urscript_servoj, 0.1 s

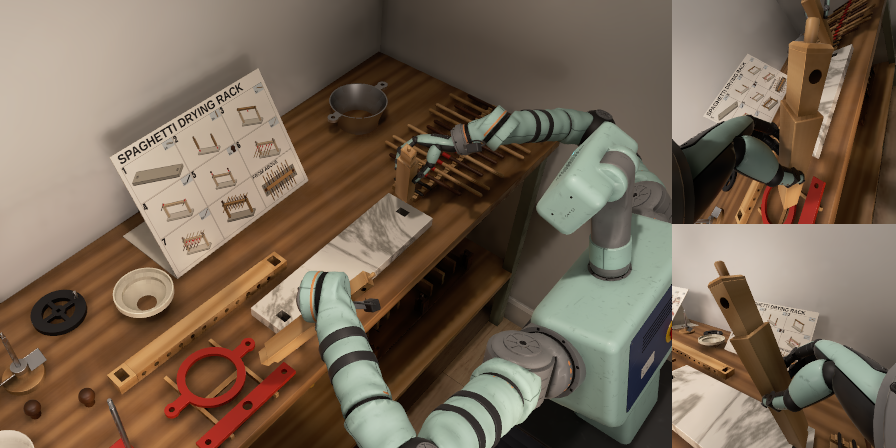R joints 71 65 -36 123 74 -66 101, 549 -82 204, 15 65 -75, 97 4 22, 31, tips 14 18 106, 20 61 105, 3 62 105. L joints 96 117 -68 125 131 -65 19, 441 331 209, 0 0 -100, -86 50 0, 31, tips 12 -19 106, 22 -62 105, 3 -63 105. Torso joints 143. Base. Camera -94 906 1250, 45 -53 -72, -76 -65 1
servoj([1.2337, 1.1351, -0.6297, 2.1500, 1.2909, -1.1510, 1.7637]) # right
rq_move(158) # right
set_thumb([0.014, 0.018, 0.106]) # right
set_index([0.020, 0.061, 0.105]) # right
set_middle([0.003, 0.062, 0.105]) # right
servoj([1.6830, 2.0507, -1.1856, 2.1738, 2.2798, -1.1290, 0.3317]) # left
rq_move(157) # left
set_thumb([0.012, -0.019, 0.106]) # left
set_index([0.022, -0.062, 0.105]) # left
set_middle([0.003, -0.063, 0.105]) # left
set_torso([0.143])
set_base([0.000, 0.000, 0.0000])

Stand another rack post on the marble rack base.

servoj([1.2352, 1.1344, -0.6303, 2.1486, 1.2923, -1.1518, 1.7627]) # right
rq_move(204) # right
set_thumb([0.014, 0.038, 0.102]) # right
set_index([0.019, 0.052, 0.103]) # right
set_middle([0.003, 0.053, 0.102]) # right
servoj([1.6832, 2.0494, -1.1851, 2.1720, 2.2810, -1.1307, 0.3316]) # left
rq_move(204) # left
set_thumb([0.013, -0.039, 0.102]) # left
set_index([0.021, -0.053, 0.103]) # left
set_middle([0.003, -0.054, 0.103]) # left
set_base([-0.002, -0.001, 0.0002])
